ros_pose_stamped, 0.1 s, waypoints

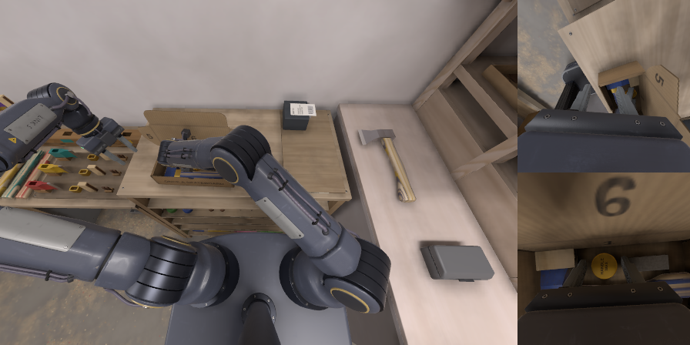R 471 270 25, 44 -1 -90, -3 -100 0, 64. L 411 461 159, -5 -25 -97, 90 -44 7, 47. Base. Head 1 60. Camera 40 5 693, 50 1 -86, 2 -100 0
right_pose: {position: {x: 0.4706, y: 0.2700, z: 0.0249}, orientation: {x: 0.974, y: -0.014, z: 0.226, w: 0.003}}
right_gripper: {position: 0.0644}
left_pose: {position: {x: 0.4109, y: 0.4613, z: 0.1586}, orientation: {x: 0.844, y: 0.521, z: -0.087, w: 0.093}}
left_gripper: {position: 0.0472}
base: {forward: 0.0000, left: 0.0000, turn_left: 0.000}
head: {pan: 0.016, tilt: 1.043}

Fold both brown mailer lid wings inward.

right_pose: {position: {x: 0.4700, y: 0.2696, z: 0.0262}, orientation: {x: 0.975, y: -0.014, z: 0.223, w: 0.002}}
left_pose: {position: {x: 0.4108, y: 0.4607, z: 0.1589}, orientation: {x: 0.844, y: 0.521, z: -0.087, w: 0.093}}
base: {forward: 0.0000, left: 0.0005, turn_left: 0.000}
head: {pan: 0.013, tilt: 1.036}
